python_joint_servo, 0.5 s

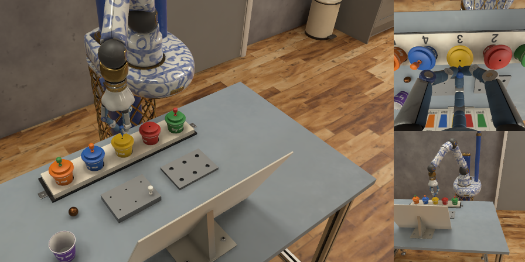R joints 41 23 1 110 0 47 -99, 389 -275 134, 1 0 -100, 51 86 0, 8, tips 0 -11 145, 11 6 145, -10 6 145. Torso joints 582. Base. Camera 1257 -663 949, -59 46 -66, 59 81 4
arm.servo_j([0.717, 0.400, 0.023, 1.917, -0.008, 0.819, -1.729])
arm.gripper.move(0.008)
arm.move_thumb(0.000, -0.011, 0.145)
arm.move_index(0.011, 0.006, 0.145)
arm.move_middle(-0.010, 0.006, 0.145)
torso.move(0.582)
base.move(0.000, 0.000, 0.000)

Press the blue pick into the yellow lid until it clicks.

arm.servo_j([0.728, 0.401, 0.027, 1.934, -0.012, 0.807, -1.763])
arm.gripper.move(0.017)
arm.move_thumb(0.000, 0.011, 0.131)
arm.move_index(-0.016, -0.010, 0.124)
arm.move_middle(0.017, -0.010, 0.124)
